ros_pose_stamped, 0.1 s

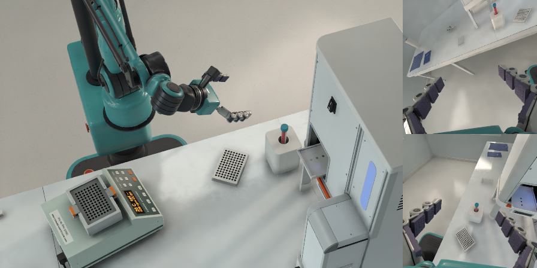R 302 -470 386, 79 24 -56, 16 -97 -19, 116. L 551 86 384, 33 -72 -62, -92 -11 -37, 116. Camera -77 -1576 1778, 14 58 -80, 95 -30 -5
right_pose: {position: {x: 0.3021, y: -0.4697, z: 0.3864}, orientation: {x: -0.884, y: -0.029, z: -0.451, w: 0.122}}
right_gripper: {position: 0.1160}
left_pose: {position: {x: 0.5505, y: 0.0857, z: 0.3840}, orientation: {x: 0.618, y: -0.653, z: 0.414, w: 0.141}}
left_gripper: {position: 0.1160}

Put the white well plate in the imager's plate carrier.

right_pose: {position: {x: 0.3014, y: -0.4694, z: 0.3773}, orientation: {x: -0.884, y: -0.029, z: -0.451, w: 0.122}}
left_pose: {position: {x: 0.5508, y: 0.0848, z: 0.3750}, orientation: {x: 0.618, y: -0.653, z: 0.415, w: 0.141}}
